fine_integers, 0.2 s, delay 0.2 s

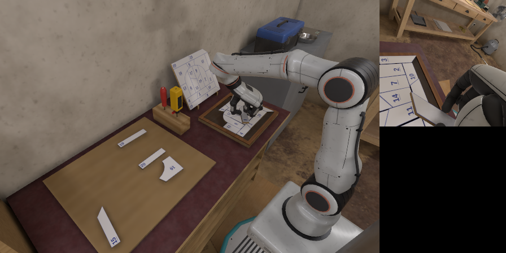R 483 -139 104, 3 0 -100, -70 -71 -2, 11, tips 25 44 155, 25 89 156, 9 64 89, -15 61 79, -31 59 72. Base. Camera 80 575 744, 54 -50 -67, -68 -74 1
48343,-13948,10402,-28945,11890,-400,1079,2468,4444,15469,2508,8868,15614,931,6439,8893,-1466,6125,7947,-3120,5939,7226,0,0,0

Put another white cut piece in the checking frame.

46087,-22093,9768,-26896,16250,-335,0,2556,5636,14946,2693,7776,15126,934,6442,8883,-1502,6174,7909,-3051,5930,7225,0,1,1
